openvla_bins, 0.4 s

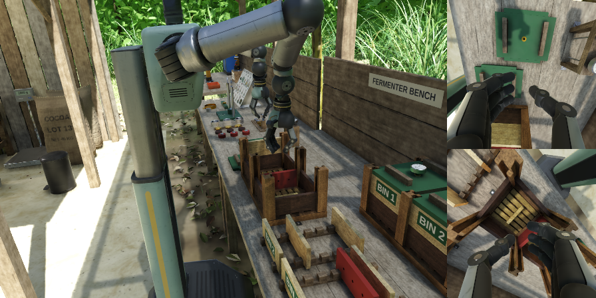R 205 -4 1152, 3 91 41, -84 -19 50, 21, tips 0 -20 145, 23 18 146, 0 19 147, -23 18 147. L 197 -184 1663, 8 92 38, 98 -14 12, 24, tips 0 22 145, 23 -20 147, 0 -20 147, -23 -20 147. Base. Camera 690, -8 -92 -38

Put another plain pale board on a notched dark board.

129 155 59 123 77 108 43 128 128 128 128 128 128 128 128 128 128 128 128 128 128 128 128 128 128 48 128 128 128 128 128 128 128 128 128 128 128 128 128 128 128
